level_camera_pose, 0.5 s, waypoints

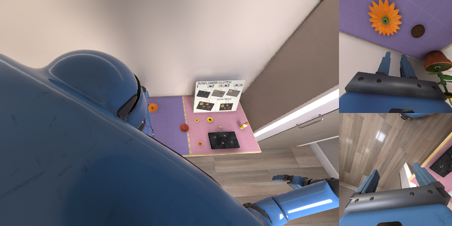R 618 719 -38, 0 100 0, -71 0 71, 94. L -228 804 614, -13 91 41, -95 0 -30, 29. Base. Head 45 60. Camera 954, 0 87 50, 100 0 0
R654680241500600500429500571094 L443701404487591541405500470029 B500500500 E500500

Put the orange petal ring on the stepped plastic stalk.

L457725403490591541402500478029
